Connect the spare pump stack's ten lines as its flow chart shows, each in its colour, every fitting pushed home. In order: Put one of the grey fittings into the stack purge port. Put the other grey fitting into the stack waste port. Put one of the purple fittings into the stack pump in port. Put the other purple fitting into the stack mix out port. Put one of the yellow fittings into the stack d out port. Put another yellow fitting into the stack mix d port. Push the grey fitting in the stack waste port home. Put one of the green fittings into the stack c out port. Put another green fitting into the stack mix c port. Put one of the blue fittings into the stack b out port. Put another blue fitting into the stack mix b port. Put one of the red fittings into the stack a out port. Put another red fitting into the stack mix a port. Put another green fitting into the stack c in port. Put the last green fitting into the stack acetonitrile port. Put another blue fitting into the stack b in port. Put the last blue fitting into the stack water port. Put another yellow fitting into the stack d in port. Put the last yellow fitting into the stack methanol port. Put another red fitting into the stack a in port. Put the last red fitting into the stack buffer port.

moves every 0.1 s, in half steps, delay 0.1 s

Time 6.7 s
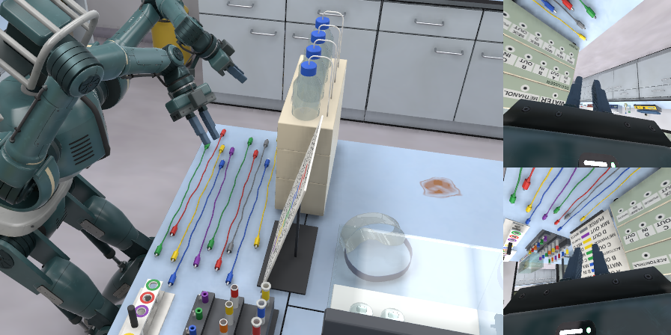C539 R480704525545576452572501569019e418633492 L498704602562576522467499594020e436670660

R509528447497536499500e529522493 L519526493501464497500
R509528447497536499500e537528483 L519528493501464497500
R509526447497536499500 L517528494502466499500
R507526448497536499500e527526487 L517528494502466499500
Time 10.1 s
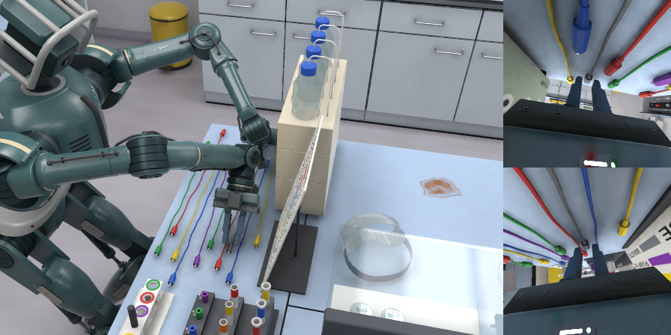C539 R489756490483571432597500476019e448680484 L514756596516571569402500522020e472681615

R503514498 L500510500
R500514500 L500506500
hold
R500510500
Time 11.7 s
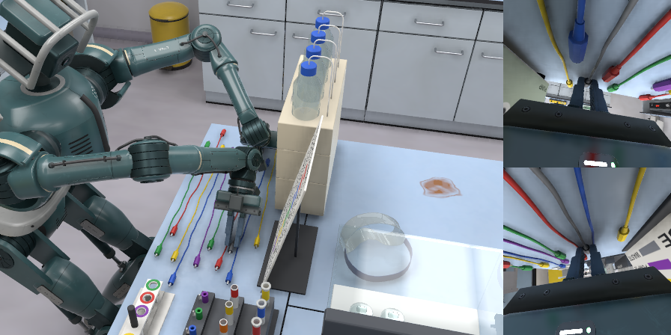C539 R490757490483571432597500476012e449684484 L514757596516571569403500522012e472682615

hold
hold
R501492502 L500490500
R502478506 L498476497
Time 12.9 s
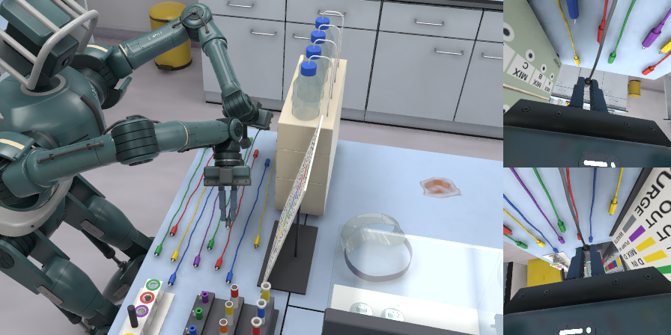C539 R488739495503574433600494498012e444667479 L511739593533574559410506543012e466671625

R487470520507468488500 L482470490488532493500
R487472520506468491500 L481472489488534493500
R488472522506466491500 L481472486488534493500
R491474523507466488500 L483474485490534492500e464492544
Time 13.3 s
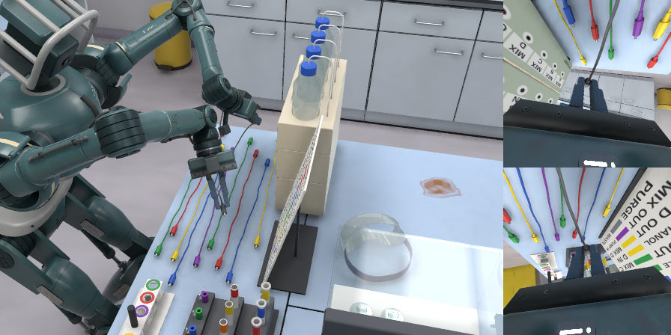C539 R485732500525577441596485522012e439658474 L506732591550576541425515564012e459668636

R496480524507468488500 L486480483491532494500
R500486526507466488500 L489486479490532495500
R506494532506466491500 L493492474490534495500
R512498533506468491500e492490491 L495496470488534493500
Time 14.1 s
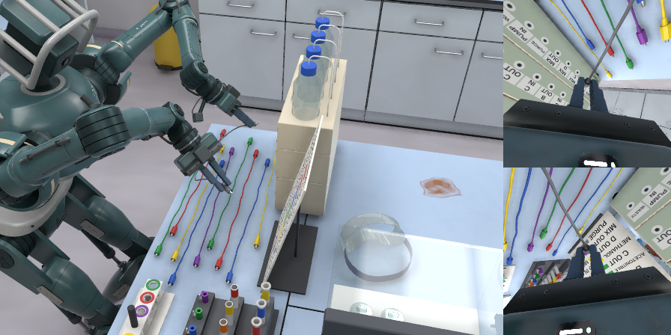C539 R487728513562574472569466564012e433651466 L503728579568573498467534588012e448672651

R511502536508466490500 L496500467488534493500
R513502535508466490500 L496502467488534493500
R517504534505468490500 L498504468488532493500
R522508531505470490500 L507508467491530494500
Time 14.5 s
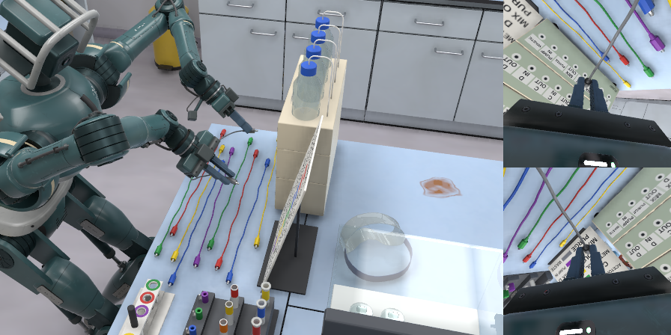C539 R490729521572569493548458577012e433653462 L502728572568569474492542590012e443678657

R535516525506474491500 L521516465492528495500
R545522519505476492500 L529522464492524495500
R552526514505478492500e515532493 L538528466493520497500
R551526510504484495500 L542528469493516497500
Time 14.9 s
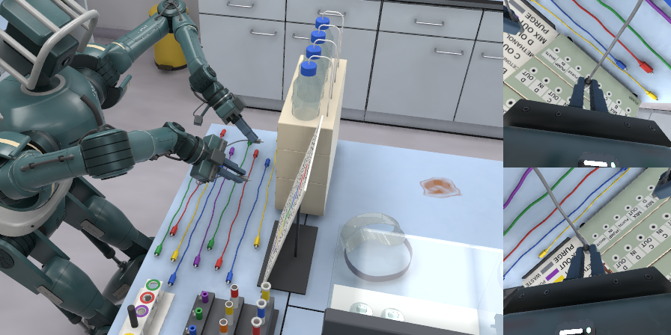C539 R498733526576564510529452583012e436659459 L507732564563564456512548587012e444681657

R542522506502488496500 L536522475495512496500e524514482
R529516505502492496500 L524516482498510497500
R516508502502496499500 L511508491
L503502498
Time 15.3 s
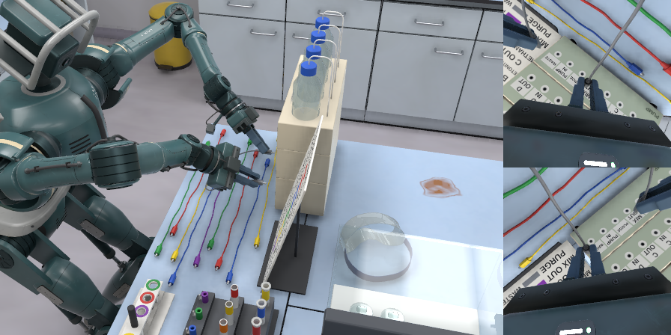C539 R507737527577562518521450584012e438665458 L514736559560561449521550584012e450683653

R500500500
hold
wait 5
R510512508 L504512488
R519524519499500498500 L510522475
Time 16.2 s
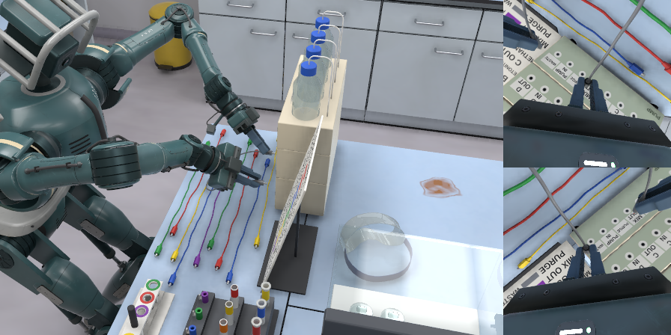C539 R507737527577562518521450584012e438665458 L514736559561561449520550584012e450683653

R523530521 L513526468498500501500
R524526518 L515524471
R521516510 L513516480
R517506501 L514508489
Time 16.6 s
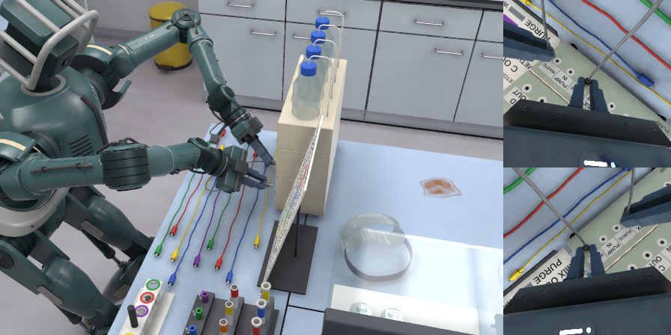C539 R512743532577561518520450584012e442670463 L516742553560561449520550584012e456685647

R517500496 L516502495
R518500495 L519500497
R526498493501500497500 L521500496
R531500492 L526498495
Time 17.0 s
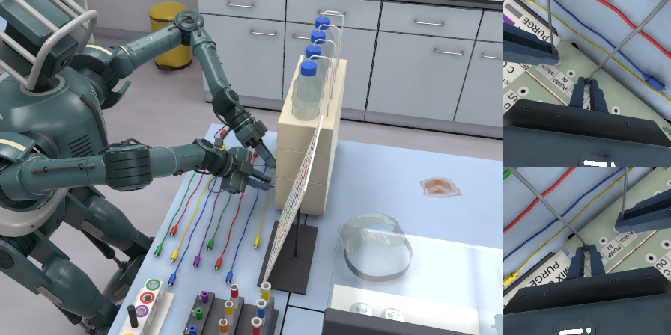C539 R514743532577562518520450584012e443671464 L519743551560561449520551584012e458685645

R526498493 L524498497
hold
hold
R514498496
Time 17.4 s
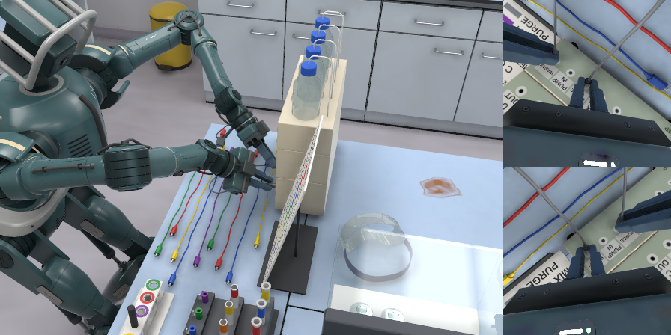C539 R515744532576562519520450584012e443672464 L520743551559562449520550584012e458684644

R504498500
R498498501
R494498502
R494500502
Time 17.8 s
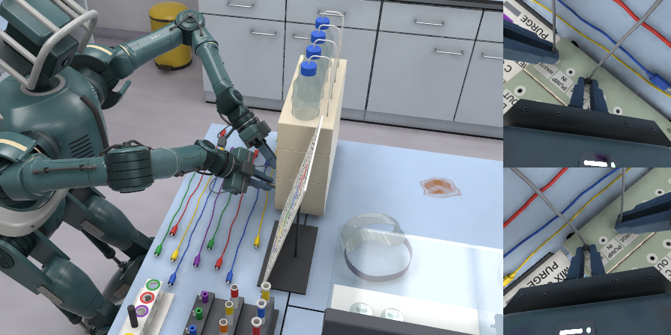C539 R515744532577561518520450584012e443672464 L521743550559562448520551584012e459684644

hold
hold
R511498498e499490506 L521498496
R523498495 L527498494
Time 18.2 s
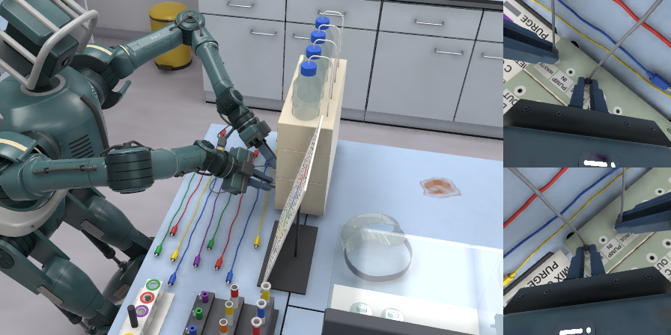C539 R515744532578560518520450584012e443672464 L521743550559562448520551584012e459684644

R531496492 L533498493
R534496490 L536498493
R534496490 L536498493
L536500493
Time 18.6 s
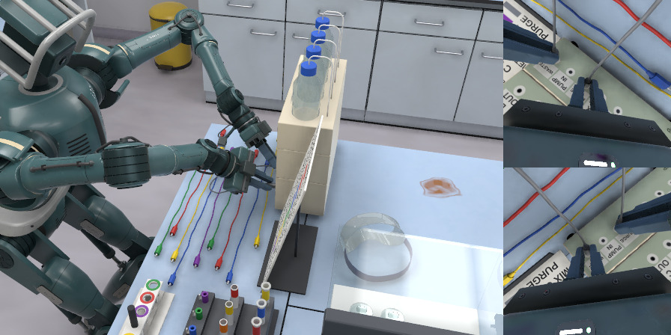C539 R515744532575563519520450584012e443671465 L521743550558563449520550584012e459683643

L536500493
hold
R532496491 L533500493
R520498494 L521500496
R509498499498504494510 L509500499500498493510
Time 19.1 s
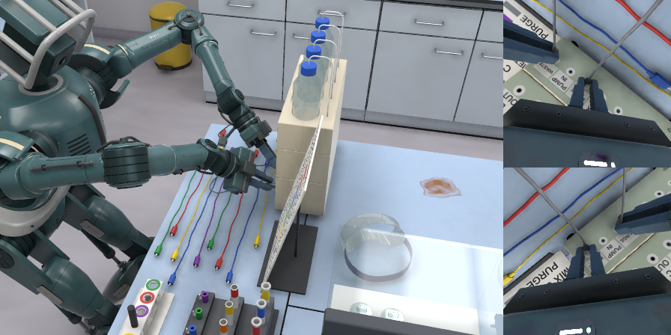C539 R515744532575563519520450584012e443671465 L521742550558563449519551584012e459683643

R504498500500502496507 L504500500498498494508
R502500499 L502500499
R496500500 L496500500
R494498502 L494498502
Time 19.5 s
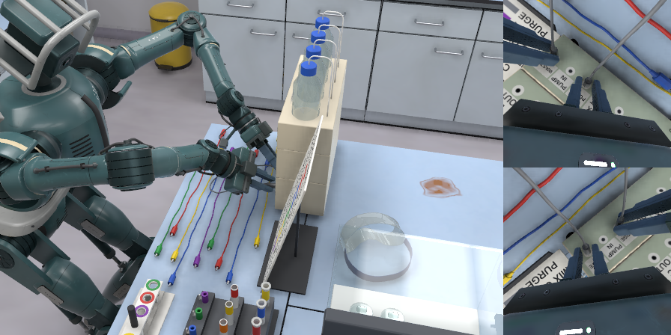C539 R516744531577562518520450584019e443671464 L522743550560561449520551584020e459685644

R487492499 L491492508
R478482495 L484482515
R466472491500504500500 L470470524503498501500e474478526
R457466489498506501500 L461462532504494502500
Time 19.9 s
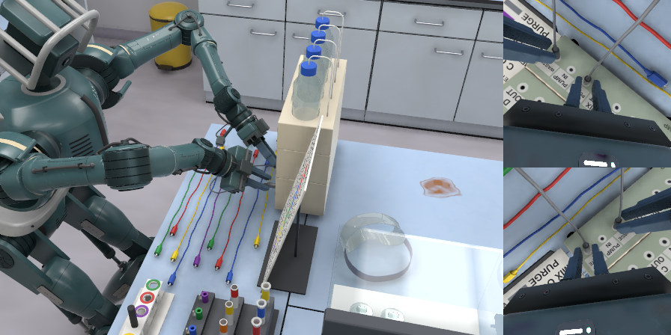C539 R513742531577561518520450584019e442670463 L519741552560561449520551584020e457685646

R451464486496512505500 L453458537506488501500
R447462484495520508500 L447458543511484502500
R446464482494526509500 L448458545514478503500
R449466480492530510500e481452526 L454462544516474502500
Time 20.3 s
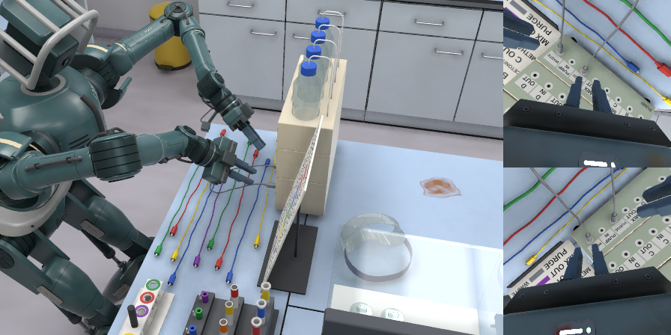C539 R502733528576564510529452583019e438661461 L509732561563564457512546588020e449681653

R454472473492534510500 L466470539514474503500
R459478462493536512500 L478478536515476505500
R467488452491536513500 L484482531515478505500
R472494445491534513500 L488484529514478503500e505472485
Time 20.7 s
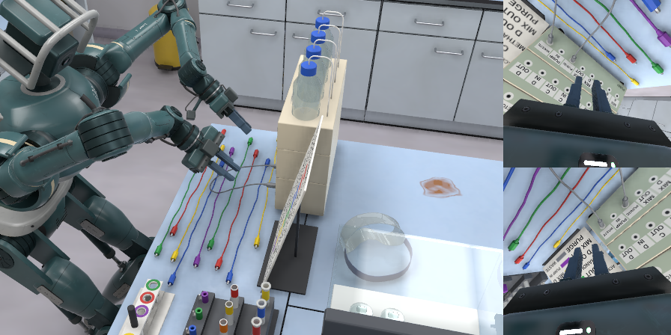C539 R492727522571569488552460575019e434652466 L501725569568570477494536593020e446677655

R474494441493534512500 L491486530514478503500e505470485
R474494438493534512500 L490484528514478503500
R474494438491536513500 L488484529512478504500
R474494441490536511500 L488484529511478502500
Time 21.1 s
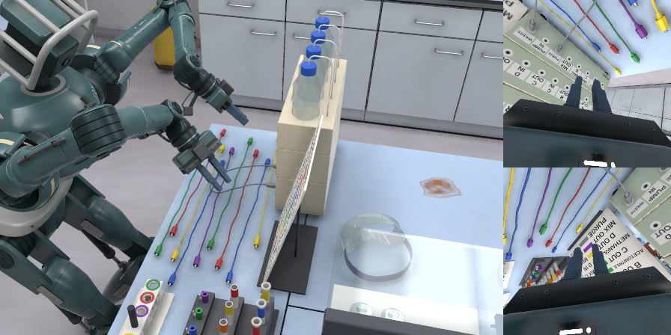C539 R486725509558574467574470561019e432650465 L499721576569573496478526594020e447671652

R472494442492534510500 L491486530513478501500
R473494439493534512500e491492494 L488484529514478503500
R473494439491536513500 L488484529514478503500
R472494442490534511500 L488484529514478503500
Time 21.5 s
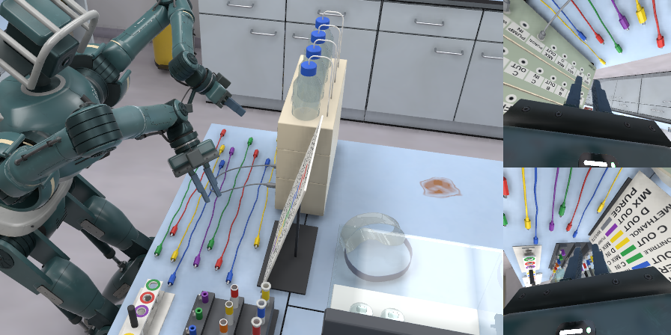C539 R480724496540576449589480540019e430648463 L496718583566574514462516591020e448667649

R473498446492534510500 L488484529512478504500
R472504449493534512500 L487484528512480504500
R478520459493530512500 L487486528511480502500
R483538470494528509500 L490486525511482502500
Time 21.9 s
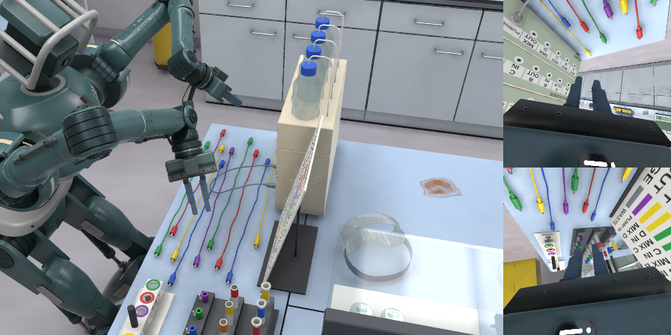C539 R473724484518575436598490516019e429649461 L493714589561573532448507585020e449663645

R488558481495524508500 L491488520508486502500
R493574493495522508500 L493492514506490501500
R496576498494518506500 L497496507504494500500
R497570499496516505500e532544524 L501500502503498501500
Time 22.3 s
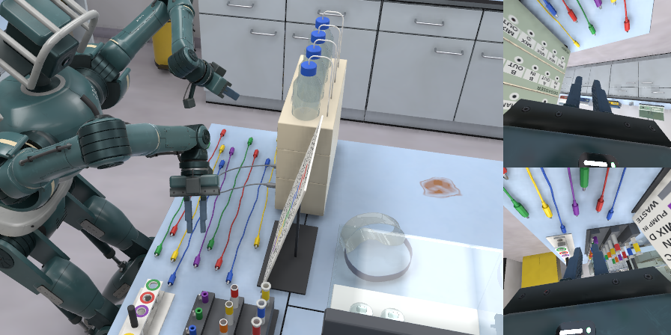C539 R470736479500573431600497497019e436656463 L491712594556571543438501579020e449661644

R497558499498512504500
R498540501499508503500
R498520501
R500506500500502500500
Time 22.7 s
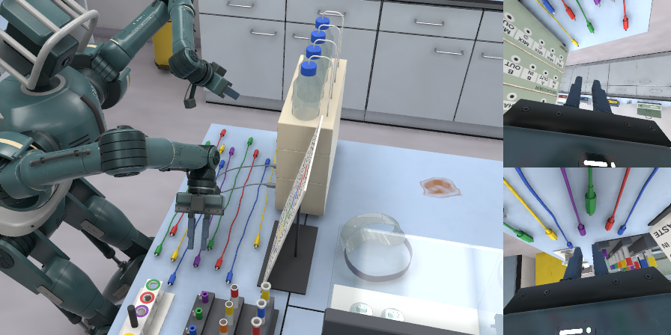C539 R470748479491571430599500487019e441665467 L491712594555571544438500578020e449660643

hold
hold
R498514504500504500500
R497528507500506500500
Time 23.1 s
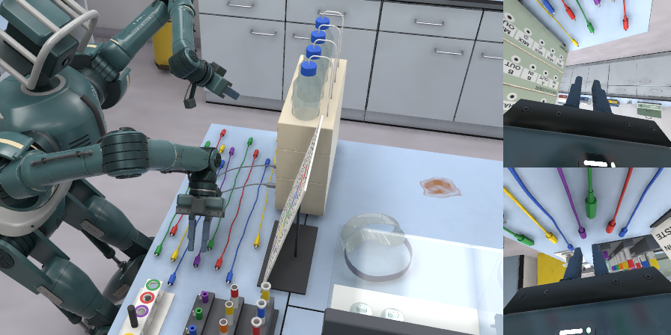C539 R470749479490571430599500486019e442666467 L491712594555571544438500578020e449660643

R499530506500506500500
R499528503
R499524503
R500520500
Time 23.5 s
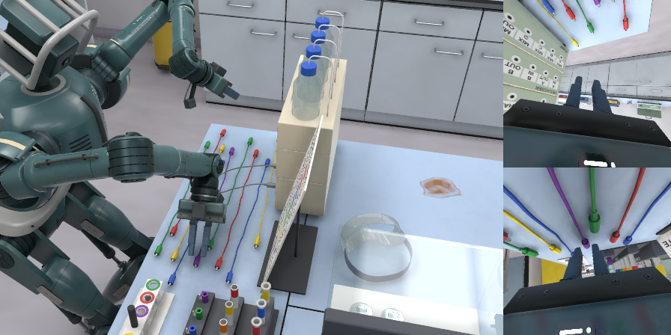C539 R469755480488571430598500482019e444670469 L491712594555571544438500578020e449660643

R500510500
hold
hold
R500500500500500500497
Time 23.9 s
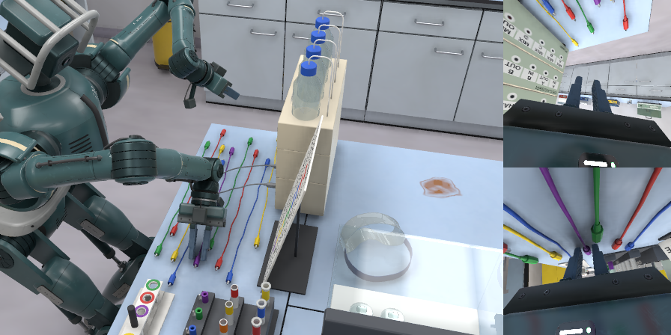C539 R469758480488571430598500482019e445672469 L491712594555571544438500578020e449660643

hold
R500500500500500500481
hold
hold
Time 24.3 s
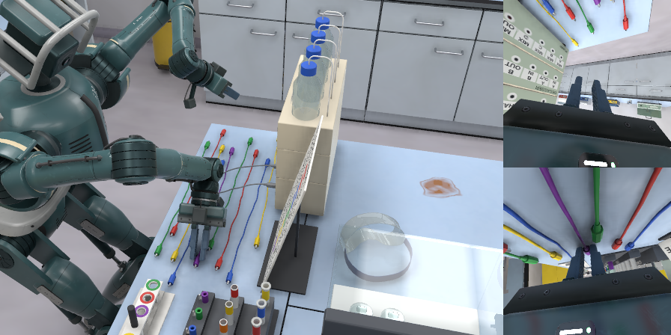C539 R469758480488571430598500482012e445672469 L491712594555571544438500578020e449660643

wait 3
R502492499
R501480497
R501468494501500502500
R503458491501498502500 L498500497
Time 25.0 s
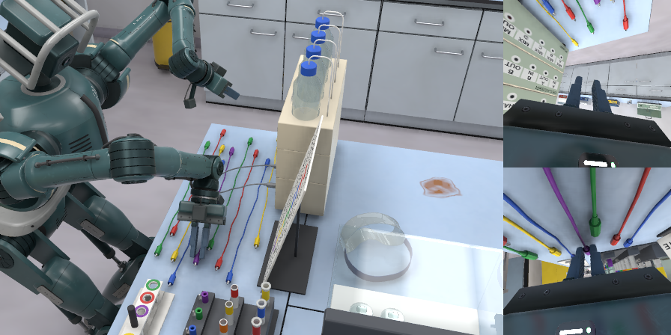C539 R469755480488571430598500483012e444670468 L491712594555571544438500578020e449660643

R507448481500494500500 L497502481
R509438473500490500500 L496504460e519478459
R510434460500486500500 L492504436
R512432452500482500500 L489504417e530460410
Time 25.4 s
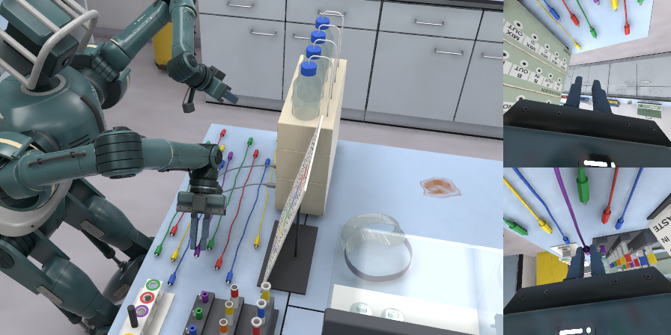C539 R471743475492571430599500488012e440663464 L490712588555571544438500578020e452658639

R511432447500480500500e454452461 L489506402e526454393
R512434445498478501500 L487506394e525468387
R512440440498474501500 L486508390e521480384
R510452434500474500500 L487508392e505476382
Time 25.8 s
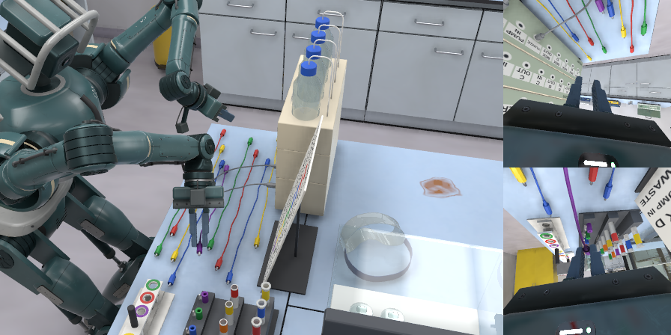C539 R474728463503571430600501505012e430653455 L487714566555571545438499578020e458650616

R510464427500472500500e442494428 L488506393e496482386
R510472422499468498500e439516413 L488508393e497498392
R510478422499468498500e437532410 L488510396
R510480430500470500500e437542417 L488510403500496500500
